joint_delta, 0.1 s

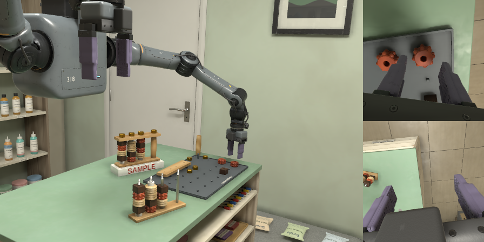R joints -30 147 25 78 -81 50 110, 511 -428 515, 0 0 -100, 0 -100 0, 94. L joints 83 57 -125 51 -54 21 -22, 476 621 69, 0 0 -100, 91 -41 0, 51. Torso joints 656. Base. Camera 926 -977 563, -41 89 -20, 90 43 4

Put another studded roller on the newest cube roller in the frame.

L463480505467526512505500 B500500500
